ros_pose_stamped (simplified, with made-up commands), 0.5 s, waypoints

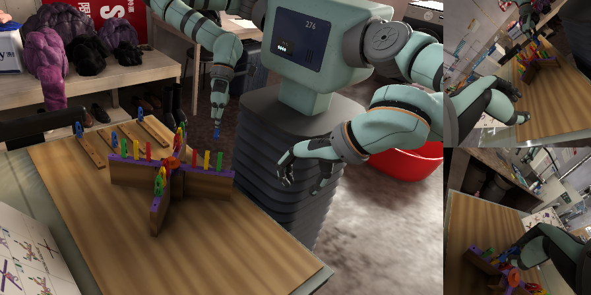R 320 -13 261, 1 -1 -100, 77 64 0, 6, tips 13 26 104, 13 51 105, 6 37 54. L 417 337 340, 0 -1 -100, -34 94 0, 31, tips 12 -18 104, 18 -61 105, 4 -62 105. Base. Camera 831 577 703, -56 -62 -55, -78 62 9
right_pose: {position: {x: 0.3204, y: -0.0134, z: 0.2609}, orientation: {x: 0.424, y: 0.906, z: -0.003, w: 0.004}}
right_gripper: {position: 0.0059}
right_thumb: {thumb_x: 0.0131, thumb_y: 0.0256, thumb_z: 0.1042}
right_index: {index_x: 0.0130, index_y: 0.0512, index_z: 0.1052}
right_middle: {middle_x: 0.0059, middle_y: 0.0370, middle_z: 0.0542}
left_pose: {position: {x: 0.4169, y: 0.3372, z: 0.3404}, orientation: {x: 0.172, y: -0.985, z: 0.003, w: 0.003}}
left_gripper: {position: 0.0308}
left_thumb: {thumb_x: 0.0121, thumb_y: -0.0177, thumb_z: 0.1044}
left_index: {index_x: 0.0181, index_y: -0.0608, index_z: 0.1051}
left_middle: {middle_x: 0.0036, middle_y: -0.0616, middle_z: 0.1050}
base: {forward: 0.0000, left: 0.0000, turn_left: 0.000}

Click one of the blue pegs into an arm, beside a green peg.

right_pose: {position: {x: 0.2971, y: 0.0390, z: 0.1909}, orientation: {x: 0.379, y: 0.925, z: -0.001, w: 0.003}}
right_gripper: {position: 0.0000}
right_thumb: {thumb_x: 0.0136, thumb_y: 0.0315, thumb_z: 0.1030}
right_index: {index_x: 0.0136, index_y: 0.0450, index_z: 0.1032}
right_middle: {middle_x: 0.0059, middle_y: 0.0370, middle_z: 0.0541}
left_pose: {position: {x: 0.4167, y: 0.3373, z: 0.3404}, orientation: {x: 0.172, y: -0.985, z: 0.003, w: 0.003}}
left_thumb: {thumb_x: 0.0122, thumb_y: -0.0175, thumb_z: 0.1045}
left_index: {index_x: 0.0181, index_y: -0.0601, index_z: 0.1051}
left_middle: {middle_x: 0.0036, middle_y: -0.0617, middle_z: 0.1050}
